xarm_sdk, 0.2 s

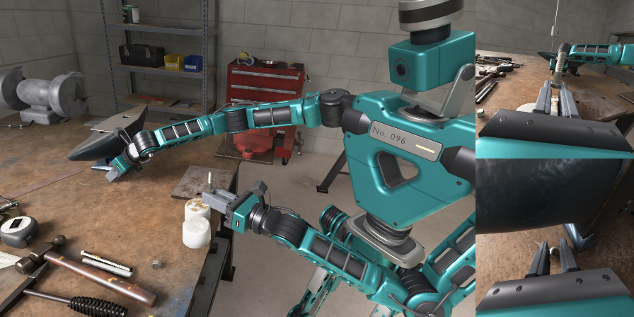R 603 -603 18, 37 -60 -71, -85 -53 0, 23. L 453 -232 114, 41 -91 3, -91 -42 -3, 17. Camera 737 263 518, -52 -72 -46, -83 56 6
right.set_servo_cartesian([603.3, -603.1, 18.4, -180.0, -44.8, -57.9])
right.set_gripper_position(204)
left.set_servo_cartesian([453.1, -232.3, 113.8, -42.3, -87.4, 156.8])
left.set_gripper_position(153)

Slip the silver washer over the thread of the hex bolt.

right.set_servo_cartesian([587.3, -586.8, 34.4, -180.0, -44.6, -58.0])
right.set_gripper_position(2)
left.set_servo_cartesian([453.3, -232.6, 114.0, -41.5, -87.4, 156.0])
left.set_gripper_position(0)
